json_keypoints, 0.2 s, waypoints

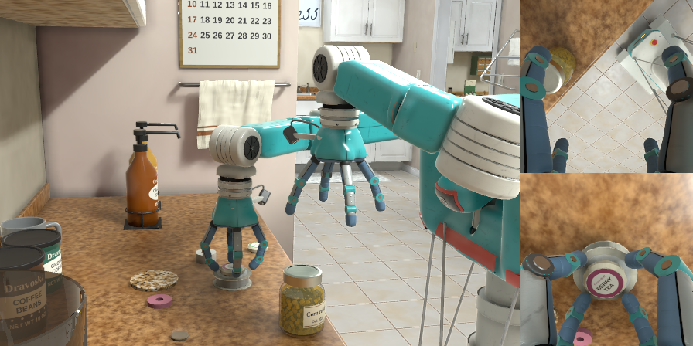R 572 28 37, 1 0 -100, 1 100 0, 54, tips 0 -34 123, 33 0 123, 0 33 123, -33 0 123. L 424 146 169, 0 0 -100, 0 -100 0, 126, tips 0 73 123, 73 0 123, 0 -73 123, -73 0 123. Camera 681 956 395, -16 -97 -20, -99 16 1
{"right": {"points": [570.4, 28.4, 156.6, 571.6, -8.7, 36.7, 571.9, 64.9, 36.5], "thumb": [0.0, -34.2, 122.8], "index": [32.8, 0.0, 123.0], "middle": [0.0, 32.8, 123.0], "ring": [-32.8, 0.0, 123.0]}, "left": {"points": [424.3, 145.8, 289.1, 424.0, 72.7, 169.1, 424.0, 218.8, 169.1], "thumb": [0.0, 72.7, 123.1], "index": [72.8, 0.0, 123.1], "middle": [0.0, -72.8, 123.1], "ring": [-72.8, 0.0, 123.1]}}

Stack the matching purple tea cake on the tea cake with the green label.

{"right": {"points": [570.5, 28.3, 156.9, 571.7, -5.4, 37.0, 572.1, 61.4, 36.8], "thumb": [0.0, -31.2, 122.8], "index": [29.8, 0.0, 123.0], "middle": [0.0, 29.8, 123.0], "ring": [-29.8, 0.0, 123.0]}, "left": {"points": [424.3, 145.8, 289.0, 424.1, 72.8, 169.0, 424.1, 218.9, 169.0]}}
